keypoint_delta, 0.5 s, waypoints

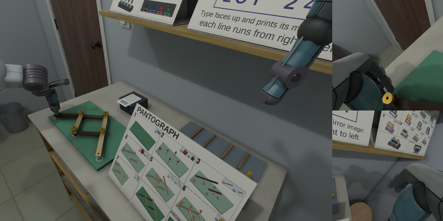R 192 87 174, 0 100 -1, 100 0 7, 119, tips 21 -14 152, 30 130 154, 6 130 155. L -521 543 732, 0 100 0, 55 0 -83, 22, tips 22 -36 153, 34 -79 154, 9 -78 154. Base. Camera 609, 3 58 81, 100 -6 0

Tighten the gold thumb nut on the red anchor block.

R500500499500499502500500501t500500500 L500500500490500515510500484t501492498i499505499m500505498 B500500500
